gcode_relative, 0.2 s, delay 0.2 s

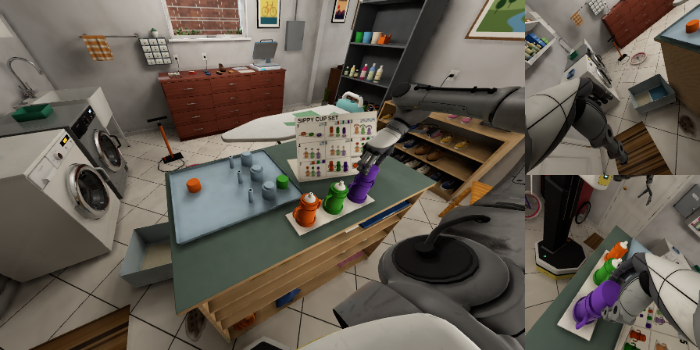R 409 -641 167, 0 0 -100, 4 100 0, 49, tips 13 17 134, 26 83 135, 7 82 135, -11 47 60. L 425 523 251, 0 0 -100, -100 0 0, 104, tips 9 10 133, 25 -112 135, 6 -113 135, -11 -113 131. Base. Head -27 40. Camera 129 -39 577, 68 -35 -65, -45 -89 0

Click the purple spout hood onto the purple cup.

T1 G91 G1 X0.0 Y0.7 Z-1.1 A0.0 B0.0 C0.0 S34.2
